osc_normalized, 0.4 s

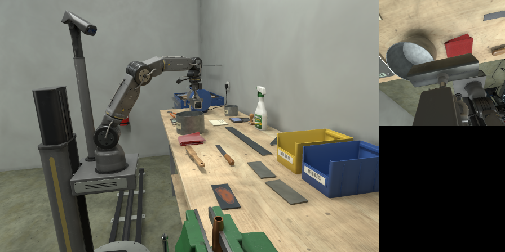R 529 213 226, 0 0 -100, 4 -100 0, 0. Base. Camera 303 -1195 425, 13 96 -24, 99 -14 -4

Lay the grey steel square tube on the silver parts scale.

[0.000, 0.000, 0.000, 0.000, 0.000, 0.000, 1.00, -0.015, 0.782, 0.004]
